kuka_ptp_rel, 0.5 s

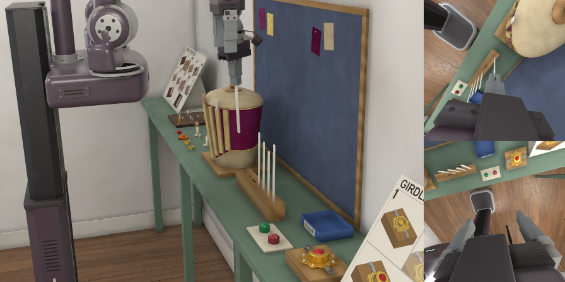R joints 15 2 -5 133 0 50 -15, 314 -259 525, 0 0 -100, 0 -100 0, 94. L joints -10 28 19 105 -9 26 136, 441 135 354, 5 6 -100, 88 47 7, 1. Torso joints 933. Base. Camera -20 -1634 726, 20 93 -30, 98 -22 -3

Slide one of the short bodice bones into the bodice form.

R: PTP_REL {A1 -0.03, A2 0.08, A3 0.00, A4 -0.07, A5 -0.01, A6 0.01, A7 0.03}
L: PTP_REL {A1 5.98, A2 -11.28, A3 -0.68, A4 6.87, A5 -4.65, A6 4.64, A7 14.36}
L: GRIP(0.3)
